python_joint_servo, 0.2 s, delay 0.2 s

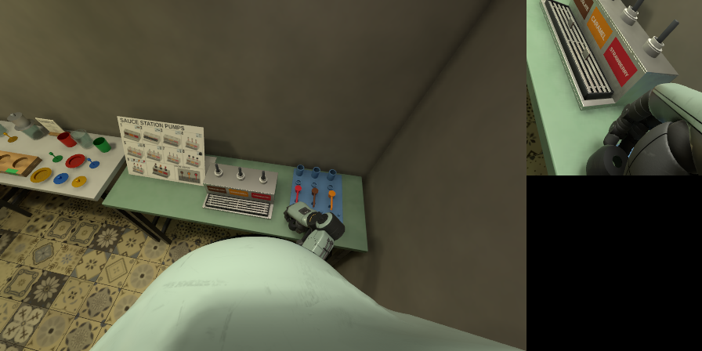R joints 47 -5 102 34 -83 -68, 426 -191 59, 0 0 -100, 93 37 0, 39, tips 20 28 149, 30 86 150, 8 86 149, -13 50 69. Torso joints 737. Base. Head -8 56. Camera 100 -10 945, 55 -8 -83, -14 -99 0
arm.servo_j([0.818, -0.081, 1.778, 0.600, -1.447, -1.193])
arm.gripper.move(0.039)
arm.move_thumb(0.020, 0.028, 0.149)
arm.move_index(0.030, 0.086, 0.150)
arm.move_middle(0.008, 0.086, 0.149)
arm.move_ring(-0.013, 0.050, 0.069)
torso.move(0.737)
base.move(0.000, 0.000, 0.000)
head.move(-0.141, 0.977)

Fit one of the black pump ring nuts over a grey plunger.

arm.servo_j([0.743, -0.023, 1.936, 0.604, -1.654, -1.108])
arm.gripper.move(0.025)
arm.move_thumb(0.020, 0.042, 0.146)
arm.move_index(0.030, 0.079, 0.148)
arm.move_middle(0.007, 0.079, 0.147)
arm.move_ring(-0.013, 0.052, 0.068)
